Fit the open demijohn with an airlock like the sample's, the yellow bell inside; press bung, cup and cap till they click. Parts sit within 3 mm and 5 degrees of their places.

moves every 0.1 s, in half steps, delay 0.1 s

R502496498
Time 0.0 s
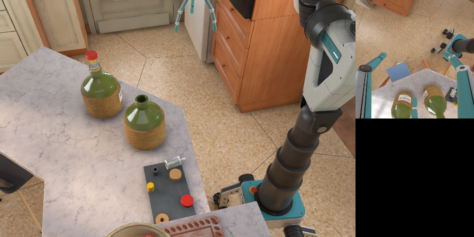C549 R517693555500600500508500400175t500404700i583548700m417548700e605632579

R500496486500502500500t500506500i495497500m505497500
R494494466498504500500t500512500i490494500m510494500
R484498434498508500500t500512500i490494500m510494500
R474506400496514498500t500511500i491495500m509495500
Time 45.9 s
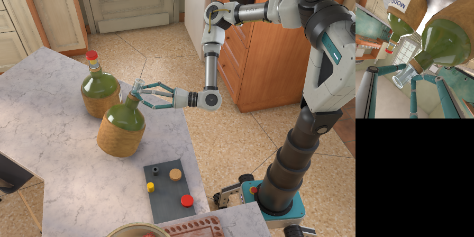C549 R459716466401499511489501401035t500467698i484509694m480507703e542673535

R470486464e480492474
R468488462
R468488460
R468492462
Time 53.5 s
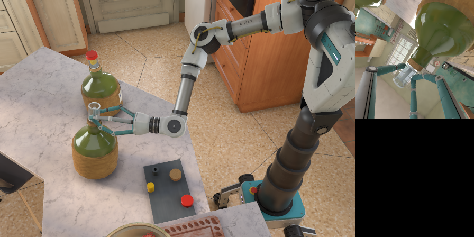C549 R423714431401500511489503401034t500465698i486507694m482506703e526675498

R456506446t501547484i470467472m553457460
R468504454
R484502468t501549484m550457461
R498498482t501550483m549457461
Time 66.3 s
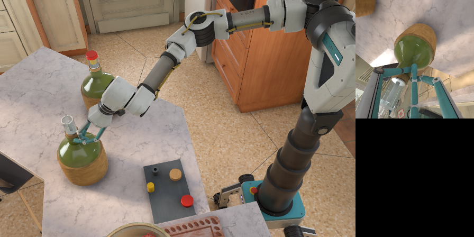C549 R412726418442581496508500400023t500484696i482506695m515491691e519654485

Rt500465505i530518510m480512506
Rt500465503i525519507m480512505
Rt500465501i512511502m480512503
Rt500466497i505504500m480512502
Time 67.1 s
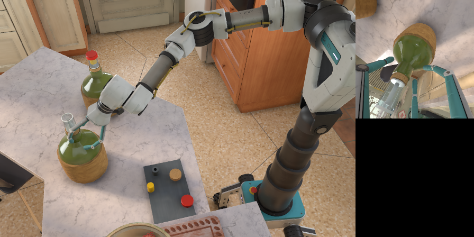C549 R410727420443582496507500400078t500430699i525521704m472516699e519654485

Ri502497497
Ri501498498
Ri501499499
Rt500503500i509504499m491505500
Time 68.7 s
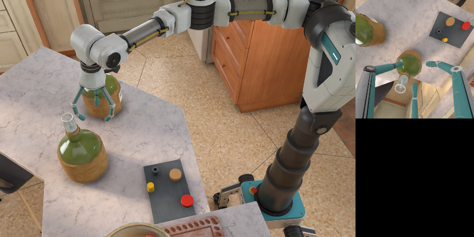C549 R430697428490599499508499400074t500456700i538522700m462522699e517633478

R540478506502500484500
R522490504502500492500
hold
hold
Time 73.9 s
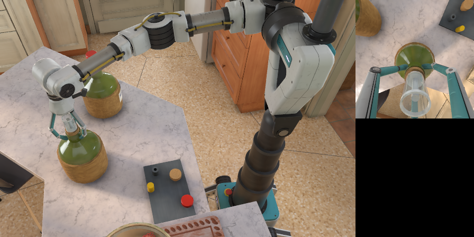C549 R403727427500600500508500400044t500473698i524514699m474515699e485647471

Rt500540483i448469471
Rt500541483i447469470
hold
Rt500542483i446469470m556469470
Ri446469469m556469468
hold
R506486496
R506478496
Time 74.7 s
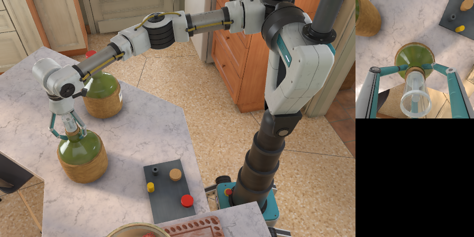C549 R403727427500600499507499400044t500473698i524514699m474515699e485647471

R506470496
R506462496t500543482i445469468m557469468
R506454496502500502500t500544481i446468469m556468469
R506448496
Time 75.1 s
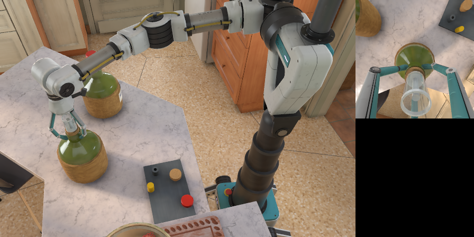C549 R403727427501600500507500400044t500473698i524514699m474515699e484647472

R506446496
hold
Rt500542482i446470470m556471470
hold
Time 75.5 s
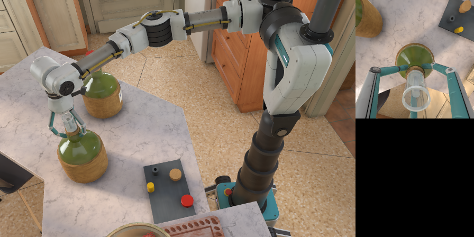C549 R403725427501600500507500400043t500474698i525513699m472512699e484646473

hold
R504454494t500541483i447471471m555472471
R504450494
R504446494
R504442494
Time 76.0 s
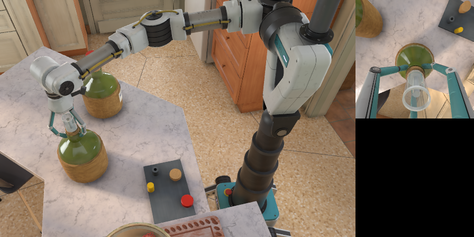C549 R403725427501600501507500400043t500474698i525513699m472512699e484646473

Rt500539484i448472472m555474472
hold
Rt500537485i449472473m554475473
Ri449473474m554476474
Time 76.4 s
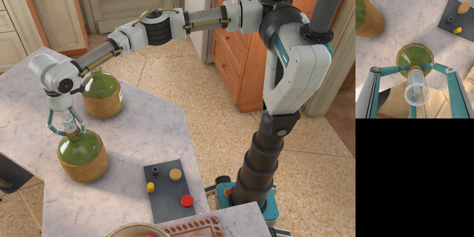C549 R403722427501600501507500400043t500475697i526513699m471510699e484645474

Rt500536486i450473474m553476474
Rm553477475
Rt500535486i451474475m552477475
Rm551477476
hold
Rt500534487i452475476
R504466494
R506474494
R506484494
R506492494
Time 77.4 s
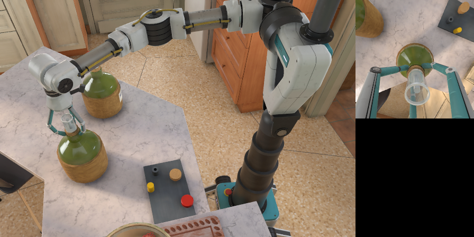C549 R403722427501600501507501400044t500475697i526512699m471510699e484645473

R506498494
R506504490t500536486i450475475m552477475
R506508488
Rt500538485i449474474m553477474
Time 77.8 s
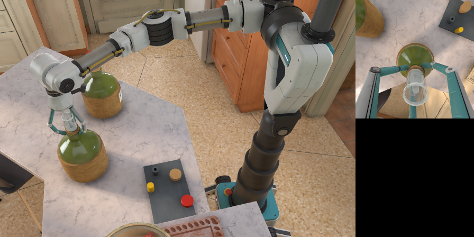C549 R403723428500600501507501400044t500475697i526511699m471509699e484645473

Rt500540484i447474473m555476473
Rt500542482i445474471m557476471
Rt500544481i443473469m559475469
R506506482t500545481
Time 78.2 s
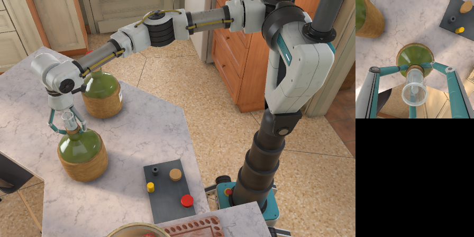C549 R403723429500600501507501400044t500473697i526510699m472508699e484646471

Rt500548479i440471466m562473466
Rt500549478i438470464m563472464
R502498496500500500500i438471464
hold
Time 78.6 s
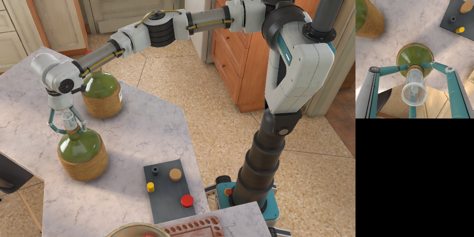C549 R403723429500600501507501400043t500473697i526510698m472508698e484646471

hold
hold
hold
hold
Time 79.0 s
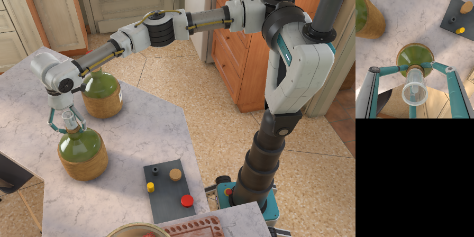C549 R403723430500600501507501400043t500474697i527510698m472508698e484646471

hold
hold
Rt500533488i456480481m544480481
Rt500508498i489495498m511495498
Rt500499500i500501500m499500500
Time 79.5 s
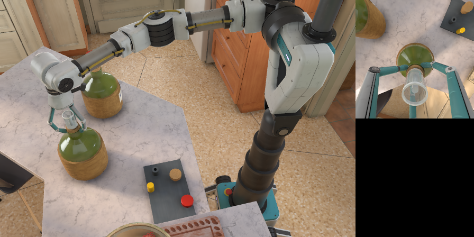C549 R403723430500600501507501400044t500473697i527510699m472508698e484646472

Ri501502500m499501500
Rt500502499i501503500m498503500
R504500492t500503499i501502500m498503500
Rt500499499i506505500m494506500
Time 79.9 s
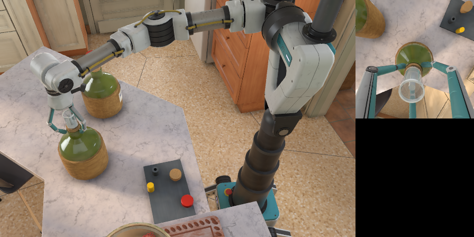C549 R403723429500600501507501400052t500465698i529511699m471509699e484646471

Rt500495501i507508501m493509501
Rt500495501i505507500m495508500
Rt500495501i502505500m498506500
Rt500497501m500503500
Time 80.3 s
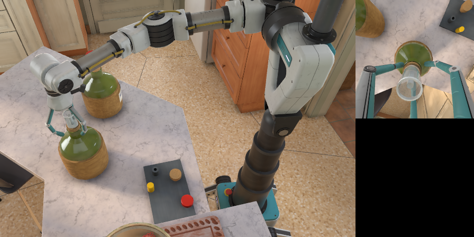C549 R402723428500600501507501400068t500458699i536518700m464517699e484646471

Rt500499501
Rt500502500
Rt500503500
Ri500501500
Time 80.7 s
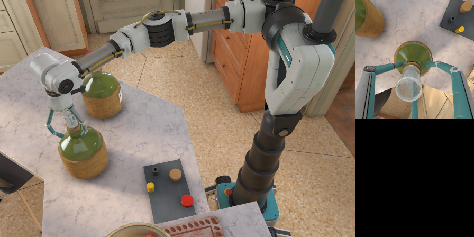C549 R402723428500600501507501400071t500457700i536520699m464520699e484646472

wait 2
R508506500498498500500
R512518502
R514530504498498500500
R510534502
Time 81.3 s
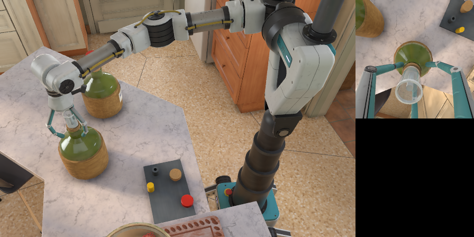C549 R403725429500600500508500400070t500458700i536521699m464520699e484647474

R506528500
hold
hold
hold
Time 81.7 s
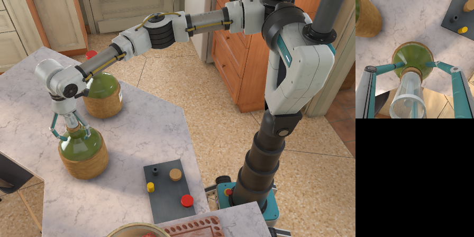C549 R404730429500600500508500400070t500458700i536521699m464520699e485649475

Rt500501500i499500500m501500500
Rt500507500i495497500m506497500
Rt500512500i490494500m510494500
Rt500512500i490494500m510494500
Rt500502499i495497500m505497500
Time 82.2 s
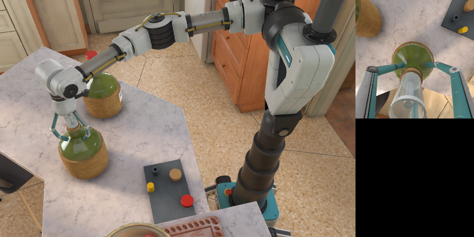C549 R404730429500600500508500400059t500464700i531518699m469518699e485650475

Rt500516495i484491495m516491495
Rt500536487i462478482m539477482
Rt500554477i445468466m558467465
Rt500554476i445467465m558465464
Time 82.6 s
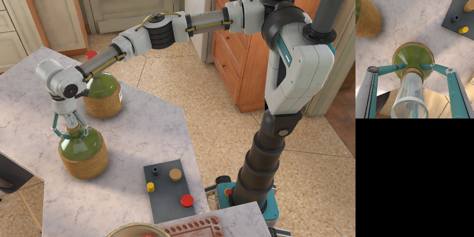C549 R404730430500600500508500400044t500467699i521513698m477514698e485650475

hold
Ri449465467m555464465
Rt500554476
hold
Rt500555476i451464467
hold
R506492496
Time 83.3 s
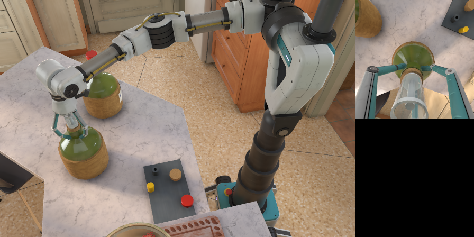C549 R404730429500600500508500400042t500466698i518514697m478514697e485650475

R506480496m554464466
R506468496
R506456496i452464468
R508444498t500555476i448467465m556467464
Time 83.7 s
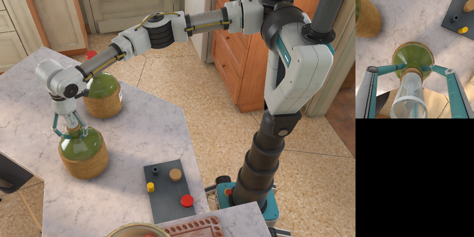C549 R404730429500600500508500400042t500466698i518513697m478513698e485650475

R516434504
R530430514
R552442530500500502500
R574430544t500557475i456464467m550462465e506488612
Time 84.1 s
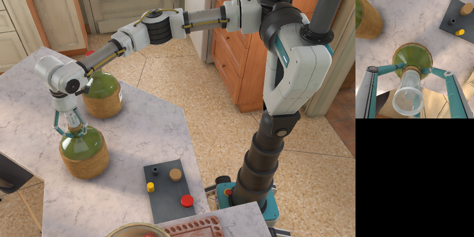C549 R406727430501600500508500400040t500464699i510516696m485518697e484648480

R590436554e514490624
R600446560e522492624
R602458560e528496616
R600498560t500488507i517515509m477508512e534502608
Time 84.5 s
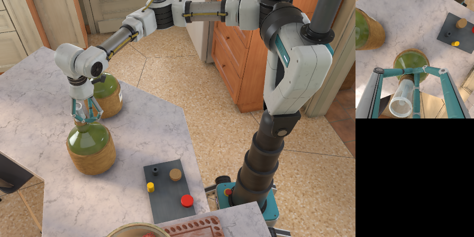C549 R421719439499600499509499400004t500491691i503496689m510505685e487648502

R596524560t500484509i519516511m467509515e538510600
R588522554t500485507m469508513e538508588
R564504534i509508503m488504503
hold
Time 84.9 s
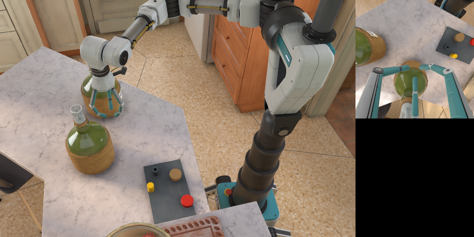C549 R436722449499600499508500400036t500476699i521511700m479513699e493649520

Rm499499500
hold
hold
hold
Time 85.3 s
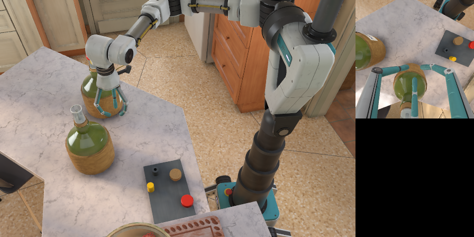C549 R439722450500600500508500400037t500475699i521513700m478512699e495649523

Rt500495500i505502500m496503500
R502498498t500489500i510505500m491505500
Rt500486500i513507500m488507500
hold
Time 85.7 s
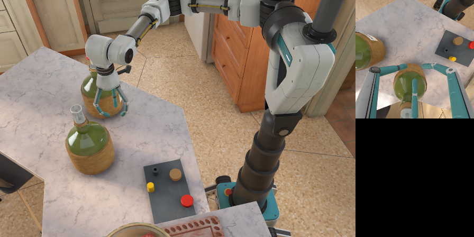C549 R439722450500600500508500400053t500467700i528516700m472516699e495649523

hold
hold
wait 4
Re500506502
R502496498
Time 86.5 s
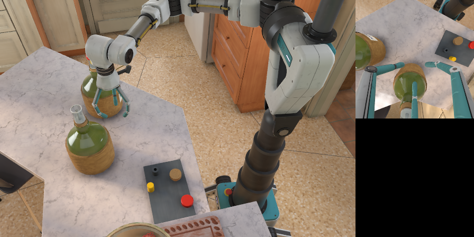C549 R439722450500600500508500400067t500460699i535520700m466520699e495649523

Re500512504
R502494498e500514504
Re498520504
Re498522504
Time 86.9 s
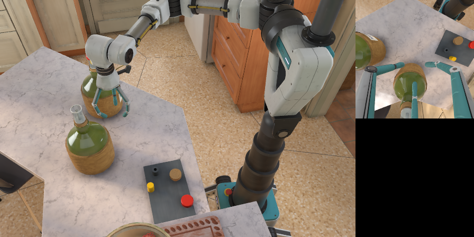C549 R439722450500600500508500400067t500460699i535520700m466520699e494650524

Re498524504
R502494498e498524504
Re496528502
Re496530502
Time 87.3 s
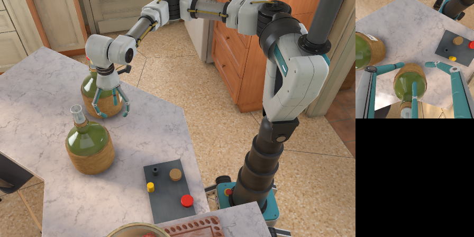C549 R439722450500600499508499400067t500460699i535520700m466520699e494654524

Re496528502
Re496526502
Re494526502
Re494528502
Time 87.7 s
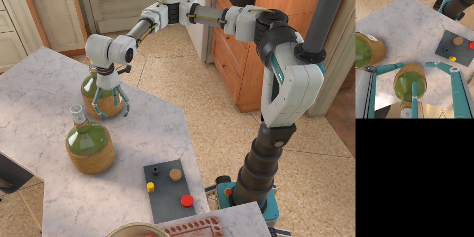C549 R439722450500600499508499400067t500460699i535520700m466520699e493659524

Re494530502
Re494528502
Re494528502
Re492528502
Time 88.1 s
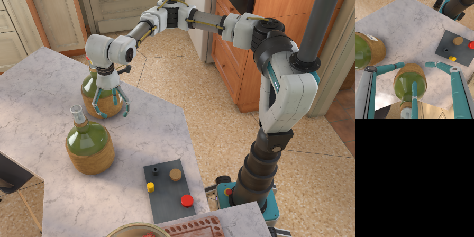C549 R439722450500600500508500400067t500460699i535520700m466520699e492663524

Re492530502
Re490532502
Re490534500
Re490530500
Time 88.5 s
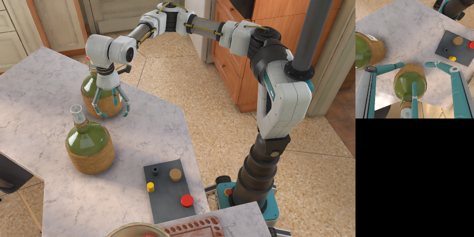C549 R439722450500600499508499400067t500460699i535520700m466520699e490668524

Re490528500
Re490528500
R502500498e490526500
Re492522502
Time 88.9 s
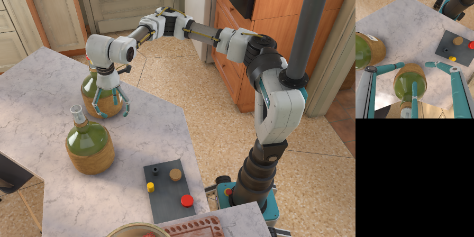C549 R439722450500600500508500400067t500460699i535520700m466520699e489673524

hold
Re496512502
hold
hold
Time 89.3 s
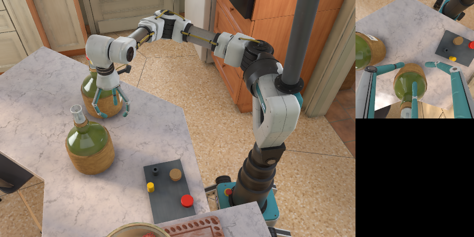C549 R439722450500600500508500400067t500460699i535520700m466520699e487675524

hold
hold
R504478496500498500500t500498500i502501500m498501500e502480500
R502454496502496500500t500492500i507504500m493504500e504452496
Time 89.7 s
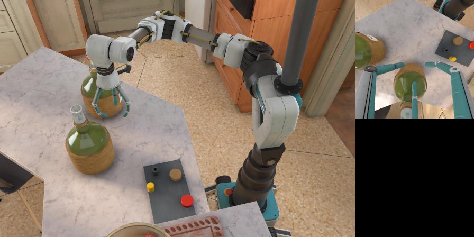C549 R439722450500600500508500400067t500460699i535520700m466520699e487675524

R500414492504490502500t500487500i511507500m488507500e508408486
R498386488506486502500t500484500i514508500m486508500
R492364480508482502500t500483500i515509500m485509500e522350454
R486354472510478502500t500483500i515509500m485509500e532332434
